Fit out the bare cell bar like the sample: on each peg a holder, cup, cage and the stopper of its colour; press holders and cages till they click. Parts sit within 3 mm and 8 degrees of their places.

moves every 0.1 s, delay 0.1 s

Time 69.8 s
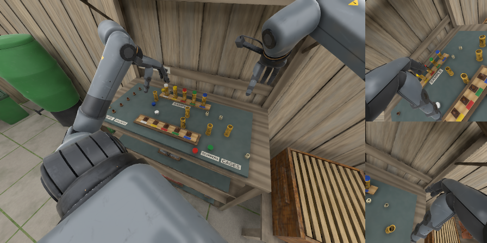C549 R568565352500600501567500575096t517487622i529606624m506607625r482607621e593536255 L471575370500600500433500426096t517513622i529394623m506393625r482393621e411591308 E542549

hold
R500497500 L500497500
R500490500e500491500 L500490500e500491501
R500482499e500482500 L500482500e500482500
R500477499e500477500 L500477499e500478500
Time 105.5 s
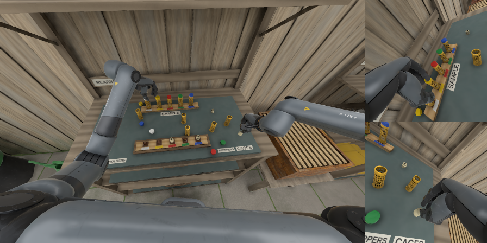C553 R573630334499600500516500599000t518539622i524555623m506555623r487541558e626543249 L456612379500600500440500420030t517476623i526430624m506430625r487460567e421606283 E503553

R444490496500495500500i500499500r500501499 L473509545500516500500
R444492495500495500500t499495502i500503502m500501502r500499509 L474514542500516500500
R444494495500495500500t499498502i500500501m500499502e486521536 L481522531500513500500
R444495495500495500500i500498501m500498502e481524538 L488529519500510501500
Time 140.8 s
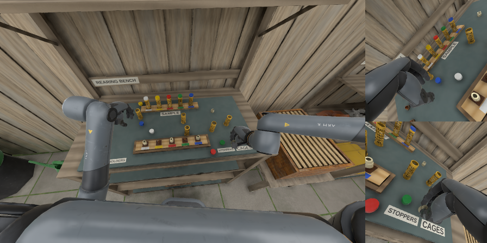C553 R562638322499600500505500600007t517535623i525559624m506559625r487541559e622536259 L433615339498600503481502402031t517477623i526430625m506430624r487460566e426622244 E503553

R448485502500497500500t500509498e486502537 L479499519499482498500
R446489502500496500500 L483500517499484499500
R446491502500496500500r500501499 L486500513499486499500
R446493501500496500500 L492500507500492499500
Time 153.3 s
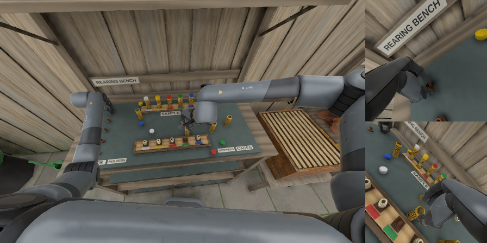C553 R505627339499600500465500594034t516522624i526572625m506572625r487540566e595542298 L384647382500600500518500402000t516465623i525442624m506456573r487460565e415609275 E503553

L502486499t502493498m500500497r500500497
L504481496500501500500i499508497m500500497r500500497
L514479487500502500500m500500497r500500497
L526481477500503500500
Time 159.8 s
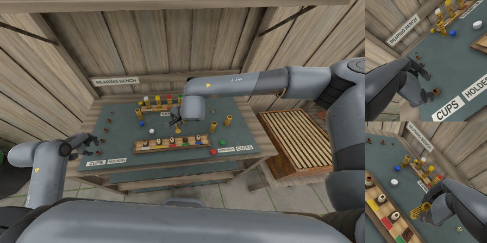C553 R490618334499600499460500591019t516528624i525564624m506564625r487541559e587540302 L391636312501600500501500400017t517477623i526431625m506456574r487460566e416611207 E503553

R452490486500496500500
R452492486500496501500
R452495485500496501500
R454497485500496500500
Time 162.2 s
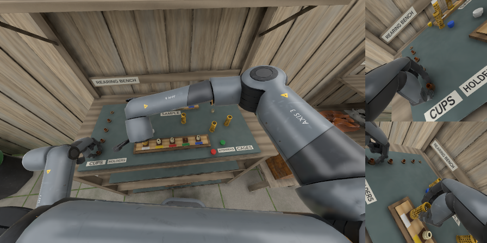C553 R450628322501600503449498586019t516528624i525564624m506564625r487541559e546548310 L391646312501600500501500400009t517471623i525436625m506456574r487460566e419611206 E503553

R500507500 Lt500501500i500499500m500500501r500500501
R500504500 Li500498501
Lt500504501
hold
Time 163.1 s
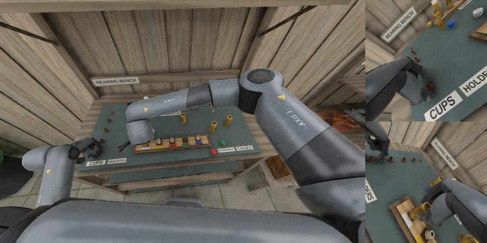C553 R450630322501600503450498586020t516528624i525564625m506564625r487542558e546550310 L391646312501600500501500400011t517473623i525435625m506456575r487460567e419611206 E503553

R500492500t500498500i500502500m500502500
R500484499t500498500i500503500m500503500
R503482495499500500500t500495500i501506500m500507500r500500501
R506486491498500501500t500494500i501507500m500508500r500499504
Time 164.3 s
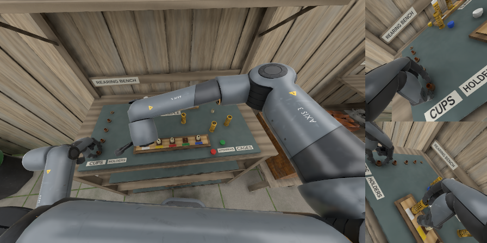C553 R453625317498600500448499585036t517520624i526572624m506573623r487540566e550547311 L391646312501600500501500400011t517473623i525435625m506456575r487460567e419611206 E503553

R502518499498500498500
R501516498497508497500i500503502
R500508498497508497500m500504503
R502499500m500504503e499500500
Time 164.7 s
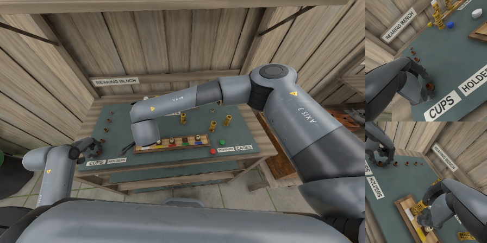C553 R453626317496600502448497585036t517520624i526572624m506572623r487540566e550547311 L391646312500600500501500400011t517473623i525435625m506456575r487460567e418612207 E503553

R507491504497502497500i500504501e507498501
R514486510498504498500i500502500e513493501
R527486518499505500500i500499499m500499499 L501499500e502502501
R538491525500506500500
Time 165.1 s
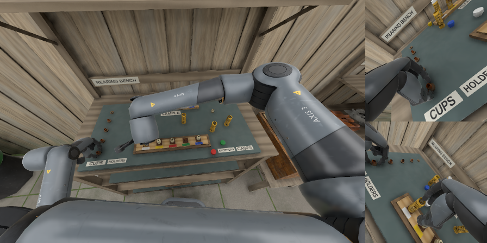C553 R457623318499600499453500588039t517520624i526576626m506576626r487540566e553546310 L391647312501600500501499400011t517473623i525435625m506456575r487460567e419611205 E503553

R544496529500507500500m500498499
R544497531500507500500m500499499
R544499531500506499500
R544499531500506499500
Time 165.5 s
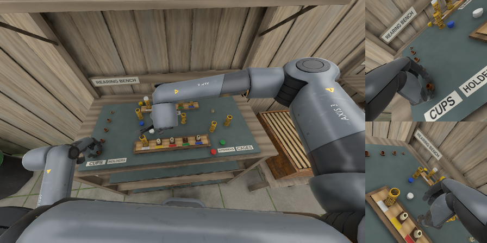C553 R474619330499600499461500592038t517520624i526574625m506574625r487540566e569543309 L391646312501600500501500400011t517473623i525435625m506456575r487460567e419612206 E503553

R543500530500506500500
R544501530500506500500
R545502531500506500500
R544502531500506500500
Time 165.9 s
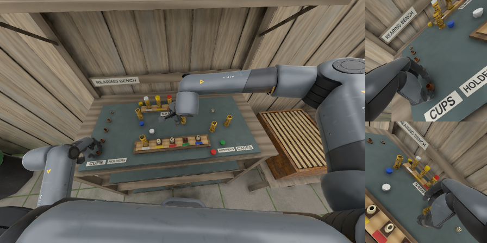C553 R493619343499600500470500595037t517520624i526574625m506574624r487540566e584541304 L391646312501600500501500400011t517473623i525435625m506456575r487460567e419612206 E503553

R544503530500506500500
R544504530500506500500
R543505530500506500500
R543507530500506500500
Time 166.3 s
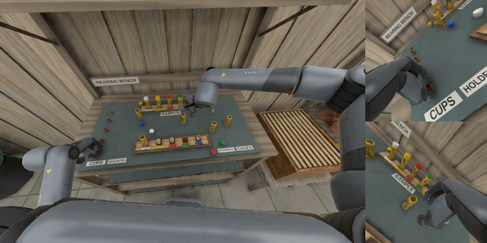C553 R512621356499600500478500598037t517520624i526574625m506574624r487540566e594541298 L391646312501600500501500400011t517473623i525435625m506456575r487460567e419612206 E503553

R544508530500506499500
R544509530500506499500
R542512529500506500500
R540514528500507500500
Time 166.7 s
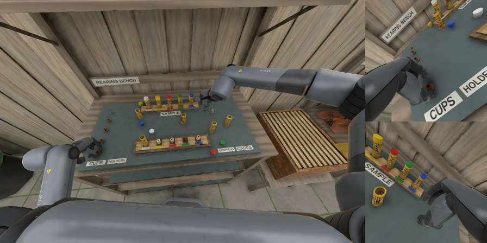C553 R531624369499600499487501599037t517520624i526574625m506574624r487540566e600543294 L391646312501600500501500400011t517473623i525435625m506456575r487460567e419612206 E503553

R535517524500506500500
R528518519501505500500
R518519512501504500500
R509516506501503500500
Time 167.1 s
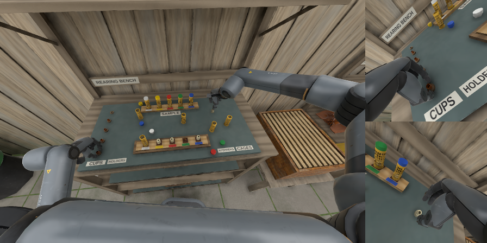C553 R546631380499600499496501600037t517520624i526574625m506574624r487540566e600547293 L391646312501600500501500400011t517473623i525435625m506456575r487460567e419612206 E503553

R503510502
hold
hold
R500500500
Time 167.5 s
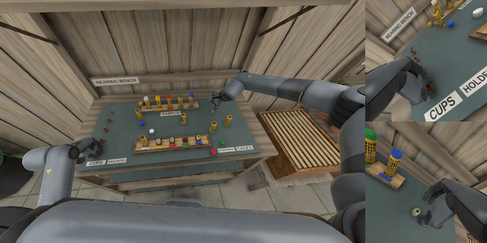C553 R548636382499600500499500600037t517520624i526574625m506574624r487540566e600550294 L391646312501600500501500400011t517473623i525435625m506456575r487460567e419612206 E503553

Lt500497500i500504500
Lt500495500i500506500
Lt500495500i500506500
Lt500496500i500506500
Lt500496500
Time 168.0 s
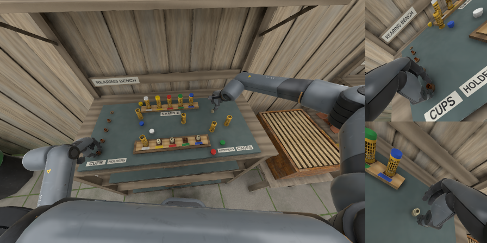C553 R548636382499600500499500600037t517520624i526574625m506574624r487540566e600550294 L391646312501600500501500400005t517469624i525440625m506456575r487460567e419612206 E503553

Lt500499500i500504499
Lt500495498i499507497m500500498r500500498
Lm500500497r500500497
L500500500t501491498i499508497
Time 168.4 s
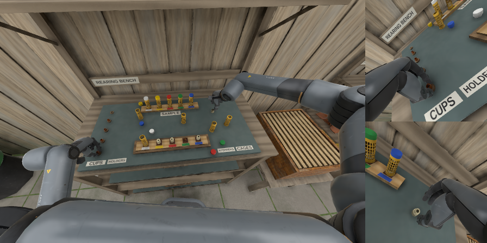C553 R548636382499600500499500600037t517520624i526574625m506574624r487540566e600550294 L391646312501600500501500400002t517467624i524443625m506456575r487460566e419612206 E503553

L500498500t502491498i499509497m500500497r500500497
L501494500t502491498m500500497r500500497
L502487502m500500497r500500497
L506482505m500500497r500500497
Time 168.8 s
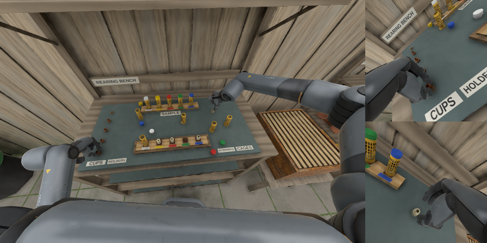C553 R548636382499600500499500600037t517520624i526574625m506574624r487540566e600550294 L391645312501600500501500400000t516466623i524443625m506456571r487460562e419612206 E503553

L519481515
L533483525i499509497m500500497r500499497
L542486531
L545490533m500500497r500499498
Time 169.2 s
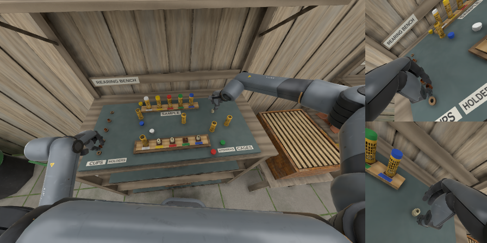C553 R548636382499600500499500600037t517520624i526574625m506574624r487540566e600550294 L399638318501600500501500400000t516466623i524443625m506456568r487459559e418614212 E503553

L546493531
L547495528
L547496524t503491498m500499498r500499499
L548496521
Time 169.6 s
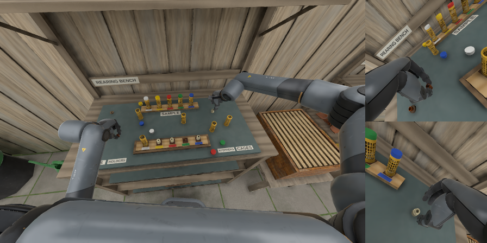C553 R548636382499600500499500600037t517520624i526574625m506574624r487540566e600550294 L419634331500600499501499400000t516466623i524444625m506456565r487458557e419618225 E503553

L549496517
L549497513
L549498509
L549498506
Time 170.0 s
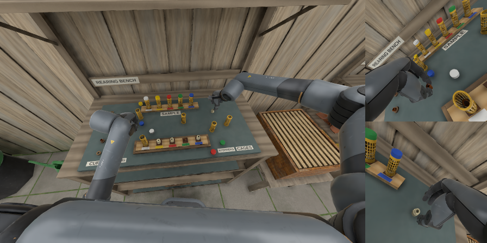C553 R548636382499600500499500600037t517520624i526574625m506574624r487540566e600550294 L440632339500600499501499400000t516466624i524443625m506455563r486457556e425621235 E503553

L549498504e512502515
L550499501e505501516
L550499499e506501515
L550499497e504500519
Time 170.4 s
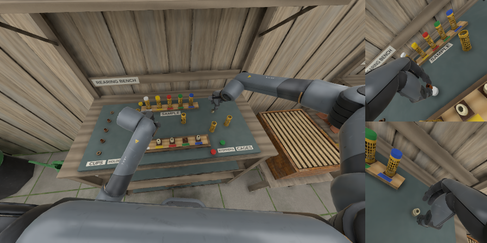C553 R548636382499600500499500600037t517520624i526574625m506574624r487540566e599550294 L462632341500600500501500400000t516466624i524443625m506455563r486457556e430622242 E503553

L550499495e505499519
L550500494e504498522
L551499493e509498522
L551499491e510497525
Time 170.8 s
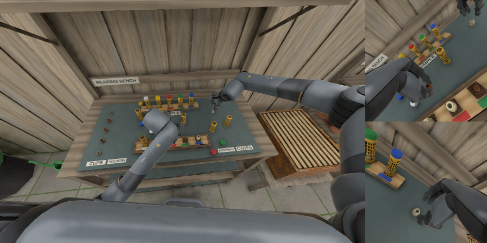C553 R548636382499600500499500600037t517520624i526574625m506574624r487540566e600550294 L484631338500600500501500400000t516466624i524443625m506455563r486457556e432622251 E503553

L551499490500500499500e510495528
L550500489e508492532
L546500489e508490533
L539500491e509489530
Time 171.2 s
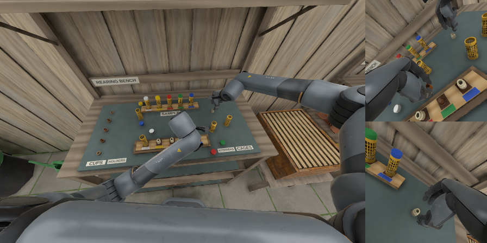C553 R548636382499600500499500600037t517520624i526574625m506574624r487540566e599550294 L506631334500600500501500400000t516466624i524443625m506455563r486457556e437620263 E503553

L528500493e511493518
L518499495e511497507
L511500497
L506500498
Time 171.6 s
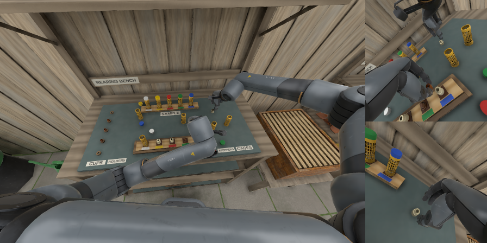C553 R548636382499600500499500600037t517520624i526574625m506574624r487540566e599550294 L519631330500600500501500400000t516466624i524443625m506455563r486457556e441617272 E503553

hold
hold
hold
R498508500t500505500i500495500m500495500 L500503499
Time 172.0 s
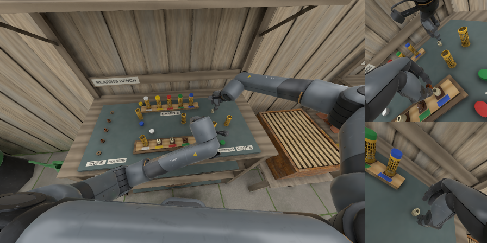C553 R548636382499600500499500600037t517520624i526574625m506574624r487540566e600550294 L520631330501600500501500400000t516466624i524443625m506455563r486457556e443617272 E503553

R497516501 L500506498
R498519501i500495500 L500507499
R500517501500501500500t500504499i500498500 L500506500
R500513500t500501500 L500505500
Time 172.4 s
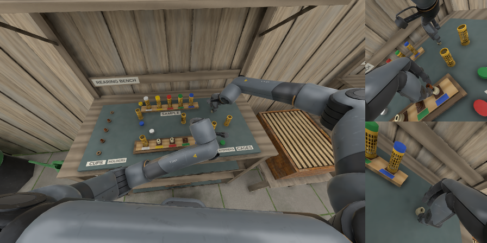C553 R547642382499600500499500600028t517524624i526569625m506569624r487540566e598553295 L520634330501600500501500400000t516466624i524443625m506455563r486457556e442617271 E503553

R500509500 L500504499
R500504500 L499504499
L499504500
Lt503490497
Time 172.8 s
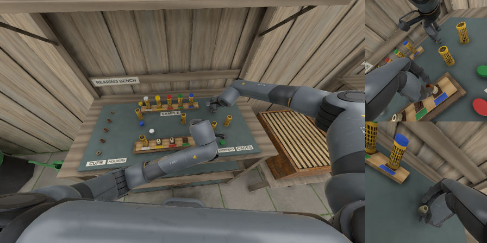C553 R547645382499600500499500600027t517525624i525569625m506569624r487540566e596555296 L520636330501600500501500400000t516466624i524443625m506455563r486457556e441617271 E503553

L500501500
hold
hold
L500501500t503492497i499508497
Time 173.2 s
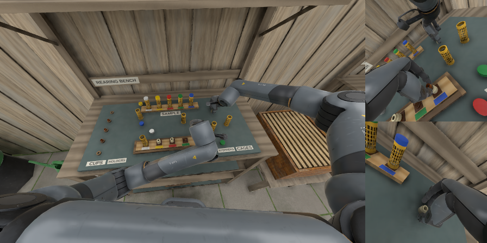C553 R547645382499600500499500600027t517525624i525569625m506569624r487540566e597555296 L520636330501600500501500400000t516465623i524443625m506455563r486457556e441617270 E503553

Lt503493498i499507498
L500501500t503494498i499506498m500501501r500500501
L500501500t502495499m500501502
L500501500i500506498r500501502
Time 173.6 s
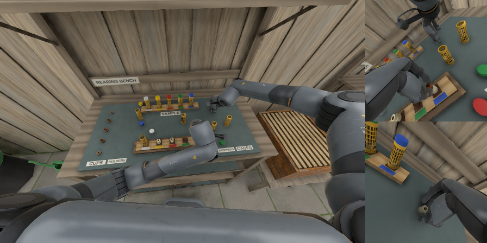C553 R547645382499600500499500600027t517525624i525569625m506569624r487540566e597555296 L520636330501600500501500400000t517466623i524443625m506455564r486457557e441617270 E503553

Li499505498m500500502r500501502
Lt502495499m500500502
Lm500500502r500500502
Rt500503500i500497500m500498500 Lt501496499i500503499r500500501
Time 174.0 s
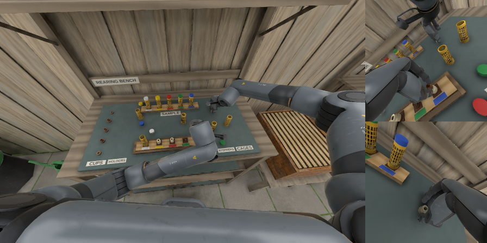C553 R547645382499600500499500600027t517525624i525569625m506569624r487540566e597555296 L520637330501600500501500400001t517467624i524443625m506456566r487458559e441617270 E503553

Rt500505500i500495500m500495500 Lt500499500i500501500m500500499r500500499
Rt500505500i500495500 L500500500500499500500t500501500i500499500r500500499
Rt500505500i500495500m500495500 Li500499500
Rt500505500i500495500m500495500 L500499500t500502500i500498500
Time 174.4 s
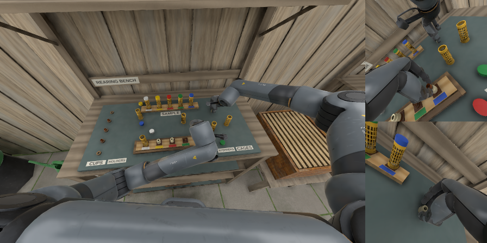C553 R547645382499600500499500600017t517530624i525564625m506564624r487540566e597555296 L520637330501600500502500400003t517468624i524442625m506456566r487458559e441617270 E503553

Rt500505500i500495500m500495500 L499490500t500503500i500498500
Rt500505500i499494500m500495500 L496481500t500506500i501493500m500500501r500500501
Rt500500499i500500499m500495500 L483482503t500510500i501489500m500501505r500501504
Rt500505498i500497499m500499499 L468488506t500507500i501491500m500500506r500501505e477499498
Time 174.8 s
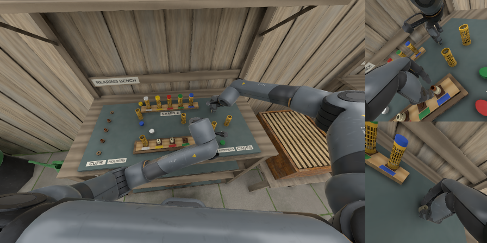C553 R547645382499600500499500600010t517533624i525560625m506559625r487540566e597555296 L519631330501600500502500400009t517472624i525437625m506456566r487458559e442617271 E503553

Rt501509497i500497498m500499498r500500498 L455493508m500500506r500501505e466499494
Rr500500497 L449495509m500500504r500500504
Rt501507498i500497499m500498499 L447496509m500500503r500500503
R500499499r500500497 L448497508
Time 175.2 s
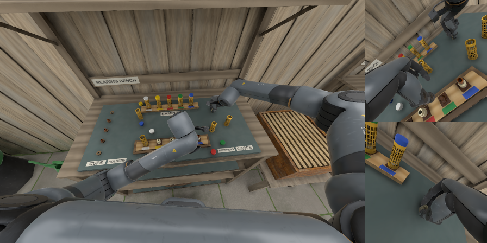C553 R547645382499600500499500600009t517534623i525559624m506560624r487540564e597555296 L499629334501600500502500400018t517478624i526430625m506456573r487460565e429617268 E503553

R498492498500499500500i500496499m500497499r500500497 L448498508m500500501
R495484494500497500500 L448498508500500501500e464491482
R486480483500495500500m500496499r500500497 L448499508
R477481472500494500500e508482495 L447499507
